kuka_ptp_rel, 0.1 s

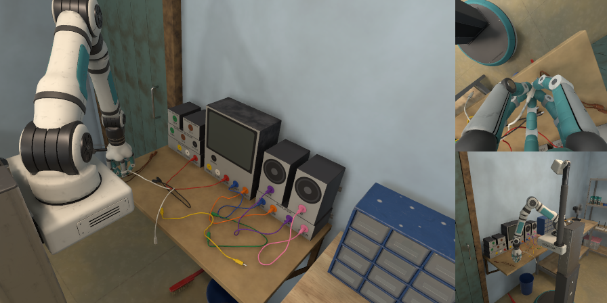R joints -49 45 118 0 17 48, 348 327 76, 0 0 -100, 100 1 0, 8, tips 0 -12 145, 18 -6 145, 7 10 146, -6 11 146, -12 -4 145. Torso joints 894. Base. Camera -96 -623 853, 63 55 -55, 69 -72 7

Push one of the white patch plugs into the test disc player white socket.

PTP_REL {A1 -1.36, A2 0.42, A3 -1.72, A4 0.05, A5 1.19, A6 1.94}
GRIP(0.0)
